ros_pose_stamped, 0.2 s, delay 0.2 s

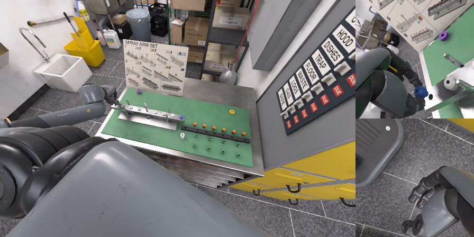R 13 -337 641, -78 0 -62, 62 1 -78, 32, tips 17 23 124, 26 71 125, 6 71 124, -15 71 121. L 336 597 997, -6 26 -97, -88 -47 -7, 5, tips 17 -32 123, 25 -61 124, 6 -45 63, -14 -43 57. Base. Head 31 57. Camera 111 36 1559, 46 27 -84, 51 -86 0
right_pose: {position: {x: 0.0135, y: -0.3372, z: 0.6414}, orientation: {x: -0.635, y: -0.640, z: 0.306, w: 0.307}}
right_gripper: {position: 0.0316}
right_thumb: {thumb_x: 0.0170, thumb_y: 0.0227, thumb_z: 0.1239}
right_index: {index_x: 0.0257, index_y: 0.0709, index_z: 0.1247}
right_middle: {middle_x: 0.0056, middle_y: 0.0707, middle_z: 0.1242}
right_ring: {ring_x: -0.0147, ring_y: 0.0711, ring_z: 0.1212}
left_pose: {position: {x: 0.3355, y: 0.5972, z: 0.9967}, orientation: {x: -0.853, y: 0.505, z: 0.090, w: 0.096}}
left_gripper: {position: 0.0045}
left_thumb: {thumb_x: 0.0167, thumb_y: -0.0321, thumb_z: 0.1228}
left_index: {index_x: 0.0248, index_y: -0.0612, index_z: 0.1243}
left_middle: {middle_x: 0.0056, middle_y: -0.0450, middle_z: 0.0634}
left_ring: {ring_x: -0.0136, ring_y: -0.0434, ring_z: 0.0566}
base: {forward: 0.0000, left: 0.0000, turn_left: 0.000}
head: {pan: 0.533, tilt: 1.001}

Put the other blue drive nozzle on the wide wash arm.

right_pose: {position: {x: 0.0133, y: -0.3373, z: 0.6413}, orientation: {x: -0.635, y: -0.640, z: 0.305, w: 0.307}}
right_gripper: {position: 0.0311}
right_index: {index_x: 0.0257, index_y: 0.0707, index_z: 0.1239}
right_middle: {middle_x: 0.0056, middle_y: 0.0700, middle_z: 0.1247}
right_ring: {ring_x: -0.0150, ring_y: 0.0710, ring_z: 0.1213}
left_pose: {position: {x: 0.3340, y: 0.5975, z: 0.9908}, orientation: {x: -0.851, y: 0.509, z: 0.092, w: 0.092}}
left_gripper: {position: 0.0000}
left_thumb: {thumb_x: 0.0200, thumb_y: -0.0447, thumb_z: 0.1196}
left_index: {index_x: 0.0238, index_y: -0.0483, index_z: 0.1195}
left_middle: {middle_x: 0.0056, middle_y: -0.0450, middle_z: 0.0635}
left_ring: {ring_x: -0.0136, ring_y: -0.0434, ring_z: 0.0567}
